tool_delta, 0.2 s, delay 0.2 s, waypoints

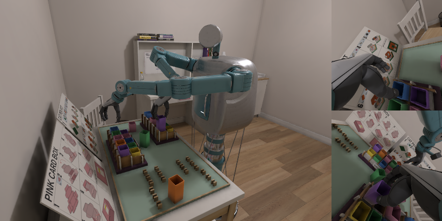R -23 403 927, -1 100 1, -89 -1 -46, 40, tips 15 17 124, 24 72 125, 6 71 125. L -292 404 888, 0 100 0, 95 0 -31, 63, tips 15 -7 124, 24 -85 126, 6 -86 126. Base. Camera 564, 1 37 93, 100 -2 0

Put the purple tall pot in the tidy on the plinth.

R501500538500500500485t500508499i499496499m500496498 L500500500500500500501t500500500i500500500m500500500 B500500500
